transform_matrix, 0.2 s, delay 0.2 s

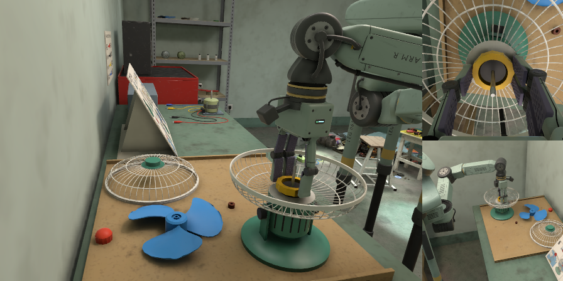R 669 147 143, 0 0 -100, -11 -99 0, 55. Base. Camera 1044 502 380, -46 -82 -33, -88 47 5
matrix: 0.994 -0.113 0.002 0.669 -0.113 -0.994 0.005 0.147 0.001 -0.005 -1.000 0.143; gripper: 0.055
base: 0.000 0.000 0.000

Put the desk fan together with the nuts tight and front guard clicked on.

matrix: 0.489 -0.872 -0.003 0.668 -0.872 -0.489 -0.004 0.147 0.002 0.005 -1.000 0.142; gripper: 0.043
